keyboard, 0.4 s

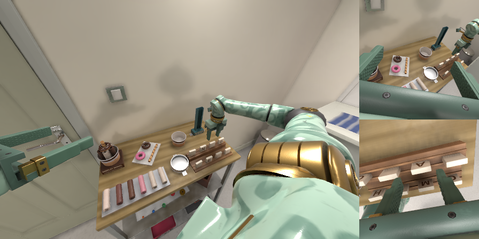R 194 492 502, 1 100 0, 90 -1 44, 55. L -239 176 175, 28 34 90, 96 -3 -28, 110. Base. Camera 616, 0 59 80, 100 0 0

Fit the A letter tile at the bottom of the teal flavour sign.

R> d2 f14 s1
